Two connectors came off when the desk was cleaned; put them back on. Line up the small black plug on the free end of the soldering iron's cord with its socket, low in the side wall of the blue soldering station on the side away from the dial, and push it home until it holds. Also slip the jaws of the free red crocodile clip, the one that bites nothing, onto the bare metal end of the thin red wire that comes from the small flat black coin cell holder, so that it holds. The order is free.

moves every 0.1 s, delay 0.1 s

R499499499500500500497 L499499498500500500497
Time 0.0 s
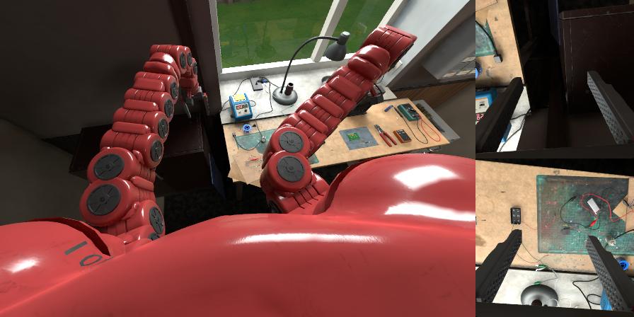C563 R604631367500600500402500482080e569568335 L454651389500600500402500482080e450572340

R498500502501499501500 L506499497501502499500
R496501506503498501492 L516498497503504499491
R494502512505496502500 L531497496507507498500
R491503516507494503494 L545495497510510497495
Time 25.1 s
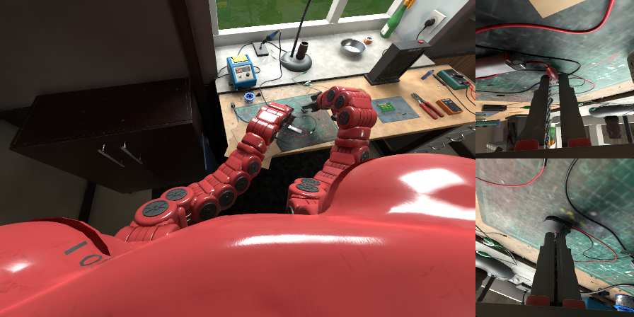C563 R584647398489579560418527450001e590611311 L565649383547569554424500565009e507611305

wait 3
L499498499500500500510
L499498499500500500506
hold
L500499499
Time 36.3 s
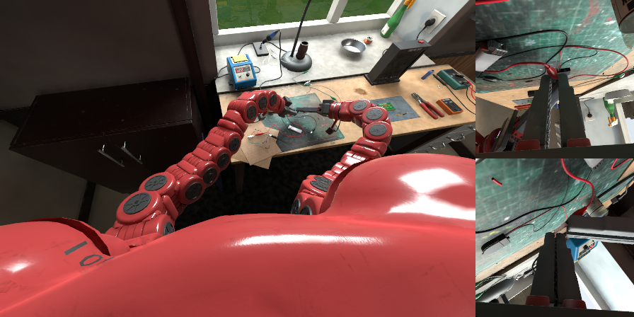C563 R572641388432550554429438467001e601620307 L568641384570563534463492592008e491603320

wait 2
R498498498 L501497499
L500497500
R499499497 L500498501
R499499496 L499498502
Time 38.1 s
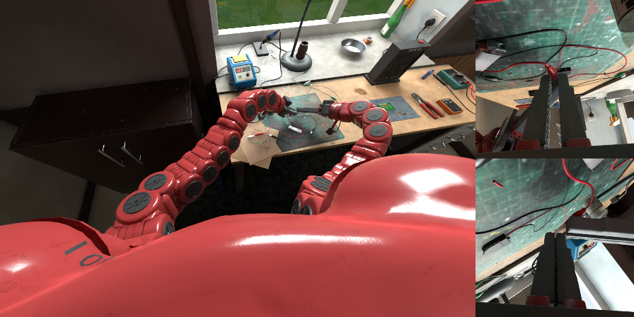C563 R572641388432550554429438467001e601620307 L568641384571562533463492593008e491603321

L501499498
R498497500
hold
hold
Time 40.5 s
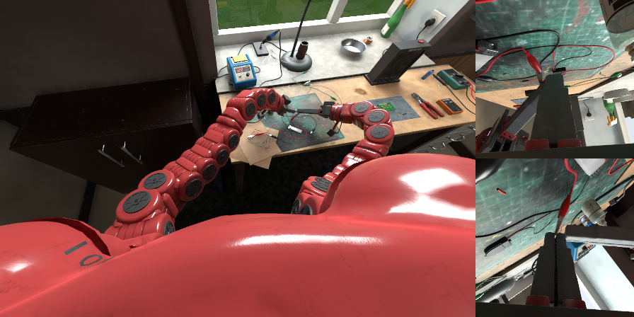C563 R572641386432550554429438467001e602621305 L568641386571562534463492592000e490602322

hold
L497496497
L494494496500500500520
L492493497
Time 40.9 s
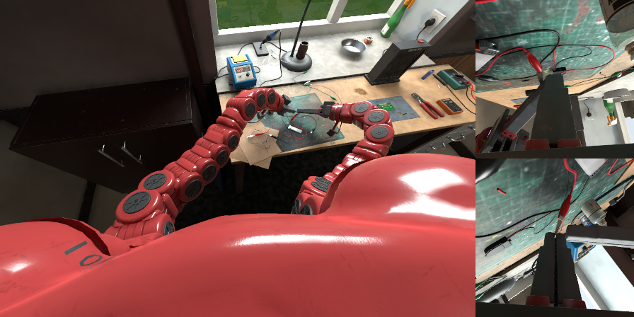C563 R572641386432550554429438467001e602621305 L567641386571562534463492592000e490602322

L492494498500500500540
L494496499
hold
hold
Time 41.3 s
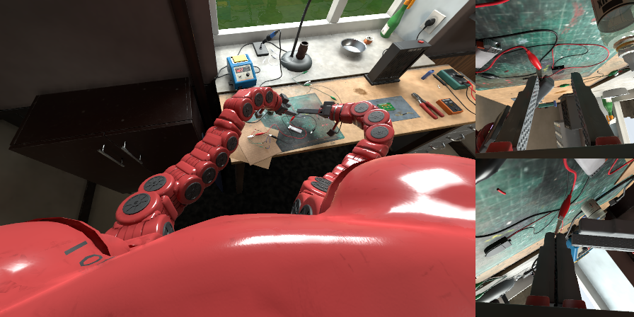C563 R572641386432550554429438467001e602621305 L565639386571562534463492592040e489603321

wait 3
R500501498501499496500
R501504497502497492500
R502506496503496489500
R502507496503496488500
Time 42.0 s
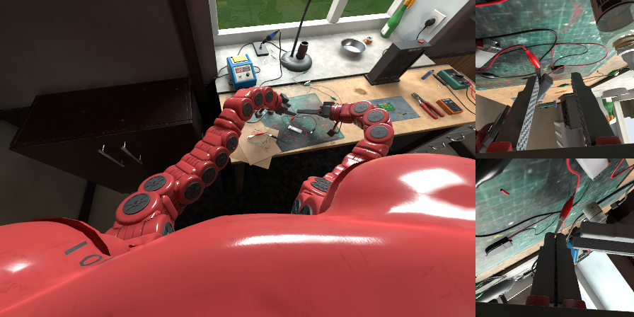C563 R573642386433552553427442465001e602620305 L565639386571562534463492592040e489603321

R502508496503496488500
R502507497503496489500
R501506497503496489500
R500504498503496489500
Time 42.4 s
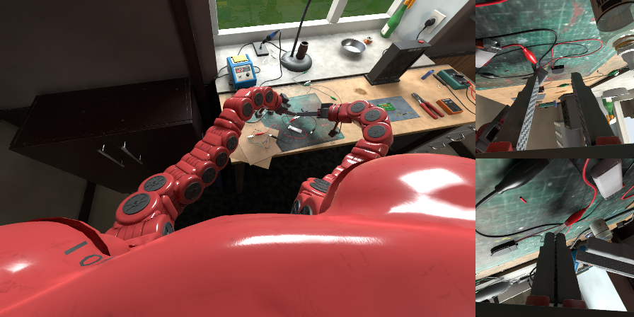C563 R574646385440561552420456459001e601619304 L565639386571562534463492592040e489603321

R500502498503496488500
R500501498503496489500
R500500498502497493500
hold
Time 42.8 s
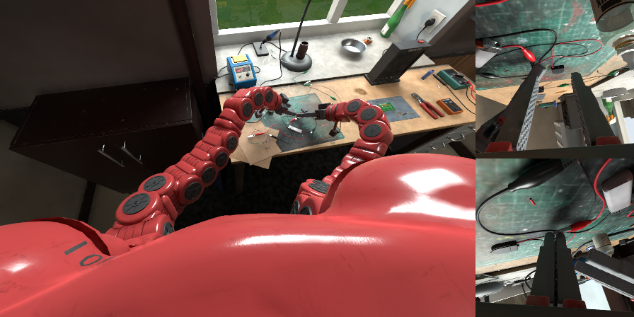C563 R574648384446567551417468454001e600618304 L565639386571562534463492592040e489603321

hold
R499498499500500500514
hold
R498497498
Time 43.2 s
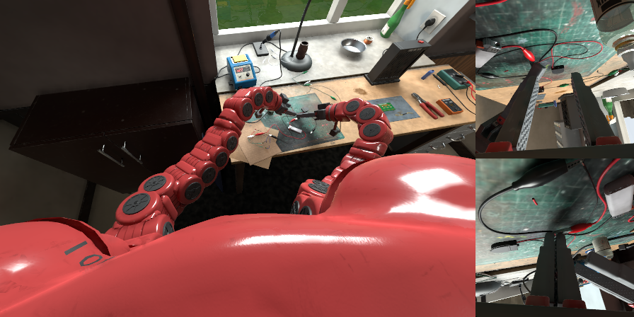C563 R574648384447568551417471452001e600618304 L565639386571562534463492592040e489603321

R498496497
R499494495
R501492494
R505487492
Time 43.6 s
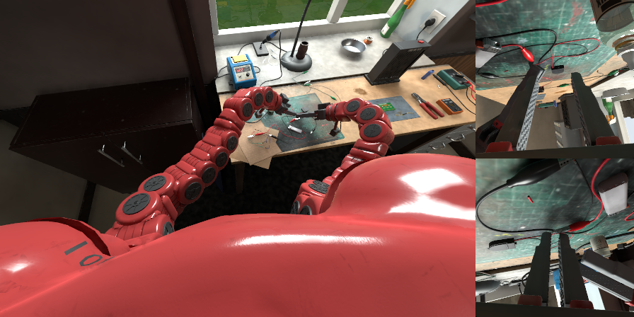C563 R574646383447568551417471452014e600618303 L565639386571562534463492592040e489603321

R508483491
R509480490
R508480491
R505486494
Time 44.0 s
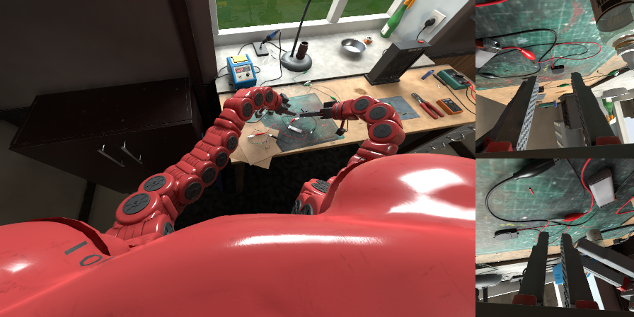C563 R577640380447568551417471452014e604614301 L565639386571562534463492592040e489603321

hold
hold
hold
hold
R498501501500502497500
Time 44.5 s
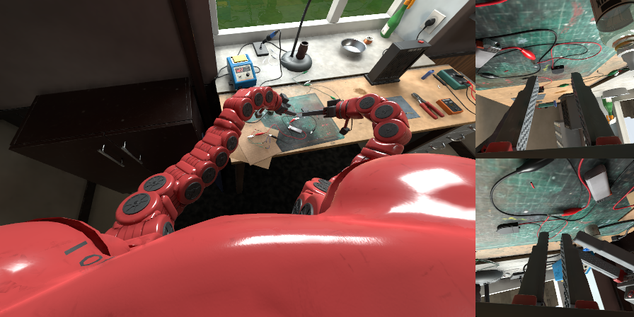C563 R578638379447568551417471452014e604613301 L565639386571562534463492592040e489603321

R497504504499505493500
R495507507499508488500
R494508509498510485500
R493510509498511484500
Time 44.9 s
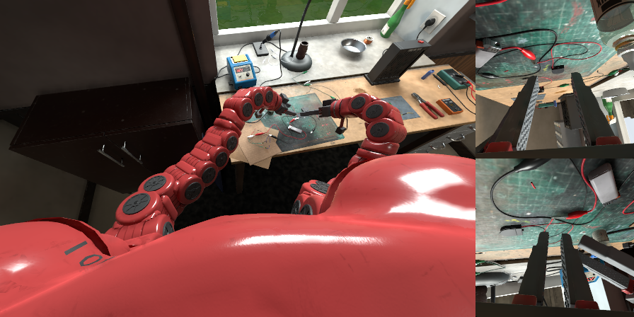C563 R577641381458573554411479459014e602612300 L565639386571562534463492592040e489603321

R493510509498511484497e479496507 Le500500501
R494509508499510486500e481499508 Le500500501
R495507506499508489500e483502509 Le500500501
R498507504499505494500e489504506
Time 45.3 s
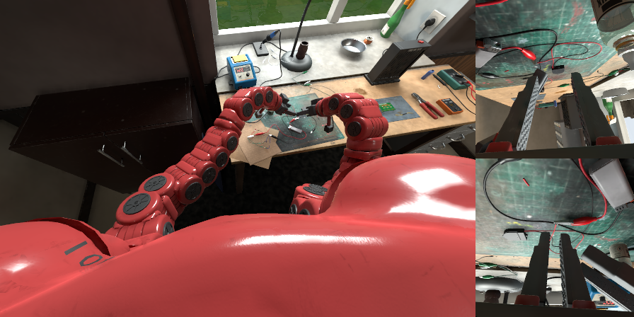C563 R574645385483581556404498473011e593611303 L565639386571562534463492592040e489603321

R499506502
R499505500500501499500
R499503499
hold
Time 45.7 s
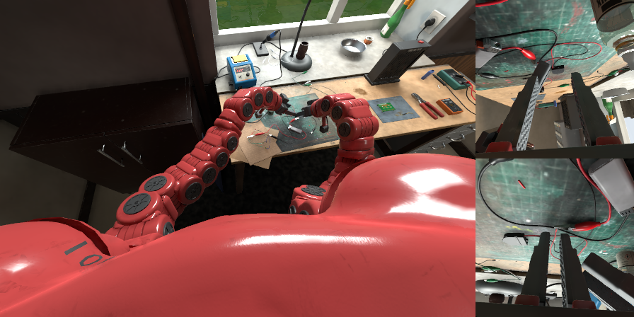C563 R574648386486582556403500476011e592612303 L565639386571562534463492592040e489603321

R499500499
hold
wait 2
R500500499
R500501499
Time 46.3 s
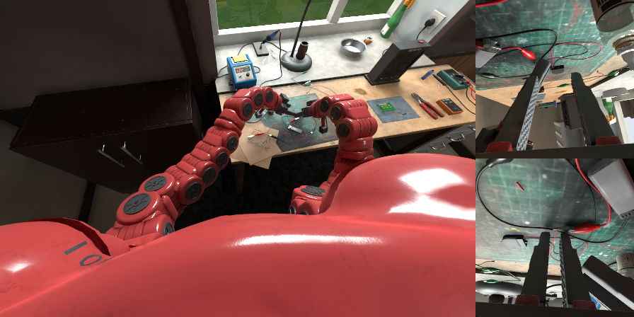C563 R574648386486582556403500476011e592612303 L565639386571562534463492592040e489603321

hold
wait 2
R499498498500500500488
hold
hold
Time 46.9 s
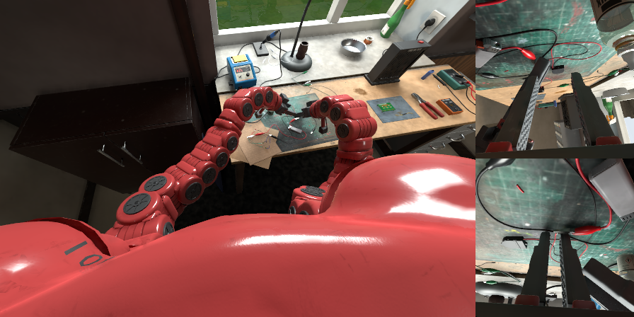C563 R574649386486582556403500476011e592613303 L565639386571562534463492592040e489603321

hold
hold
hold
R499497500500499504500 L500500497498495501496
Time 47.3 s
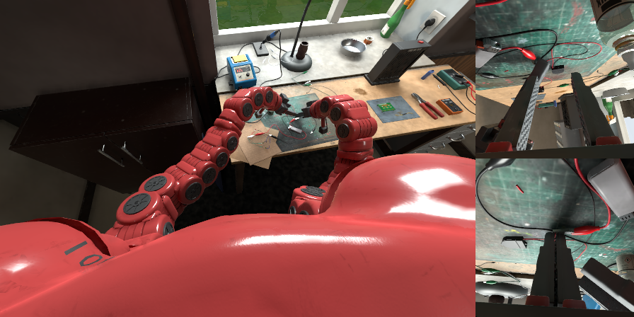C563 R574649386486582556403500476001e592613303 L565639386571562534463492592040e489603321

R499495499499499509500 L501501496496491503493
R500494499499498512500 L503503493495488504500
R500493499499498512500 L504505490494487504497
R500493500499498512500 L504508486494487503500
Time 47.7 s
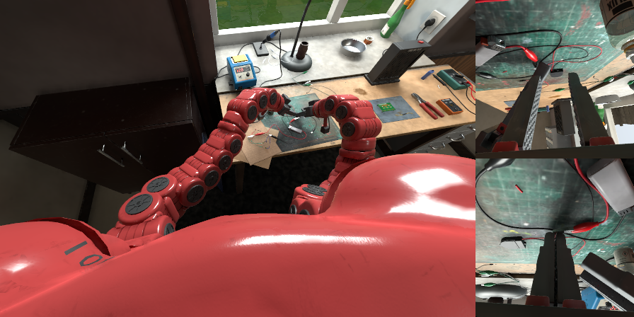C563 R574648386478581554404491474001e594614304 L566640385565566538454494589033e493603318

R498493500499499512500 L504510485494487504496
R499496499499499511500 L503507488495486504500
R499497499499499511500 L503505490495487504500
R499498499499499507500 L501503493496491502500
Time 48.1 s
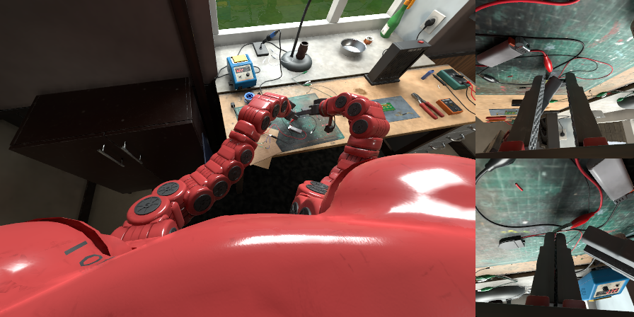C563 R574646386463576552408474472001e597615306 L567643380554572544438499578026e504606309

L500500497498496501500
R499498499 L499499499
hold
hold
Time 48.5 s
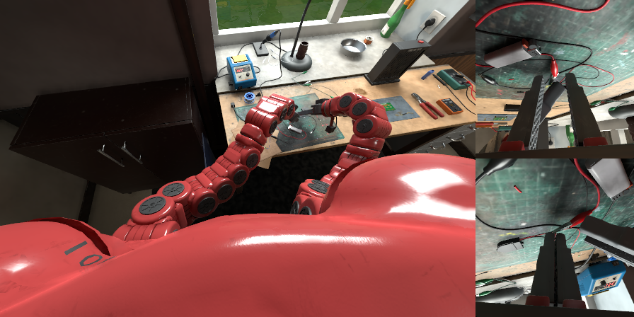C563 R574646386459575552409469472001e597615306 L568644379550574544434500575026e505605308

hold
hold
R500499499
hold
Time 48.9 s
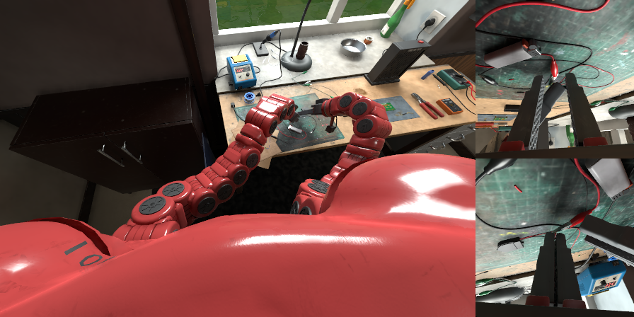C563 R574646386459575552409469472001e597615306 L568644379550574544434500575026e505605309

hold
hold
L500500499500501500500
L501503500500501500496
L501506500500502500500
